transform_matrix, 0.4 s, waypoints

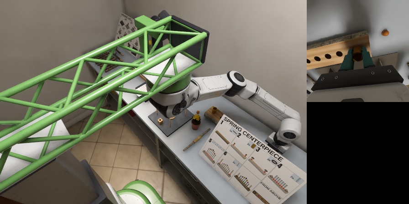R 765 -330 75, 0 0 -100, -6 -100 0, 28. Base. Camera 49 -332 1057, 35 55 -76, 79 -61 -8
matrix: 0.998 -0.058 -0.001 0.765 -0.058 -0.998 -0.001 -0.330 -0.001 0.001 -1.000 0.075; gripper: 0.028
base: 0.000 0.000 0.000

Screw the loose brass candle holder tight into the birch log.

matrix: 0.977 -0.211 -0.001 0.765 -0.211 -0.977 -0.001 -0.330 -0.001 0.001 -1.000 0.075; gripper: 0.043
